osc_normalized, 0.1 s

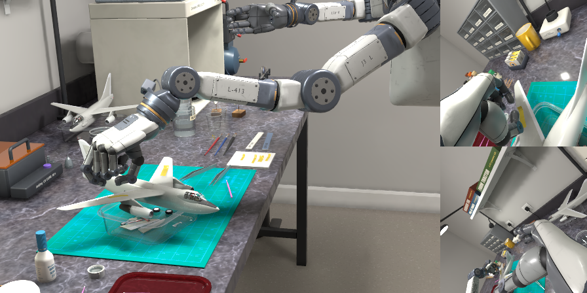R 435 -45 327, 1 100 2, 100 -1 0, 96, tips 15 -12 123, 21 106 124, 4 106 125, -13 107 122, -28 104 102. L 572 567 103, 12 15 -98, -74 -65 -19, 6, tips 17 -32 106, 18 -62 108, 7 -44 68, -10 -41 60, -22 -40 54. Camera 130 1482 505, 24 -92 -32, -97 -24 -4

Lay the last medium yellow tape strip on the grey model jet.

[0.000, 0.000, 0.000, 0.000, 0.000, 0.000, -1.00, 0.000, 0.000, 0.000, 0.000, 0.000, 0.000, 0.000, 0.000, 0.000, 0.000, 0.000, 0.000, 0.000, 0.000, 0.000, -0.033, -0.083, 0.048, 0.012, -0.013, -0.035, 0.88, 0.000, 0.000, 0.000, 0.000, 0.000, 0.000, 0.000, 0.000, 0.000, 0.000, 0.000, 0.000, -0.002, -0.001, 0.006]
